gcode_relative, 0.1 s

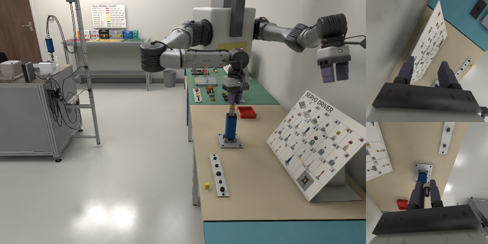R 432 -269 250, 1 0 -100, -24 -97 0, 16. L 713 -75 388, 36 -3 -93, -13 -99 -2, 55. Base. Camera 1200 -979 633, -78 47 -42, 51 86 0

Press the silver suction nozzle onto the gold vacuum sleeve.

T1 G91 G1 X-16.5 Y14.6 Z6.9 A0.0 B-0.2 C2.9 S0.2
